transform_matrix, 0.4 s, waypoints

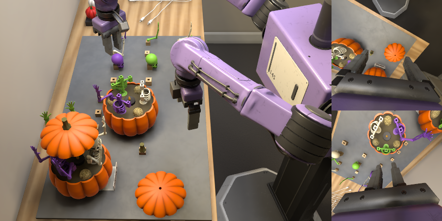R 582 -286 310, 1 1 -100, 85 53 2, 26. L 424 16 292, 0 0 -100, 0 100 0, 94. Base. Camera 638 666 1100, -15 -63 -76, -97 25 -2
right matrix: -0.532 0.846 0.015 0.582 0.847 0.532 0.012 -0.286 0.002 0.019 -1.000 0.310; gripper: 0.026
left matrix: -1.000 -0.001 0.000 0.424 -0.001 1.000 -0.001 0.016 0.000 -0.001 -1.000 0.292; gripper: 0.094
base: 0.000 0.000 0.000

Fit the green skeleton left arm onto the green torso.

right matrix: -0.190 0.982 0.019 0.485 0.982 0.189 0.011 -0.438 0.007 0.021 -1.000 0.294
left matrix: -1.000 -0.001 0.001 0.424 -0.001 1.000 0.000 0.016 -0.001 0.000 -1.000 0.292
